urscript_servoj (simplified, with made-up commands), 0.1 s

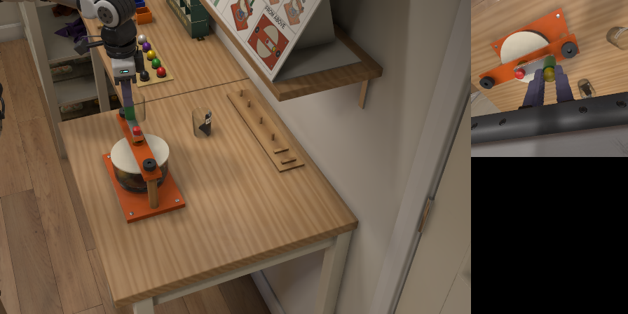R joints -82 108 72 131 64 90 -41, 567 64 212, 0 -2 -100, 18 98 -2, 17. Torso joints 664. Base. Camera 344 -1037 1028, 30 68 -67, 92 -40 2
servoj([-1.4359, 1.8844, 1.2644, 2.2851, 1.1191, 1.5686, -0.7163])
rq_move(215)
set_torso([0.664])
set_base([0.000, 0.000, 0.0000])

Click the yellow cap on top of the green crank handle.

servoj([-1.4367, 1.8836, 1.2635, 2.2842, 1.1176, 1.5685, -0.7154])
rq_move(255)
set_base([0.000, 0.000, -0.0004])
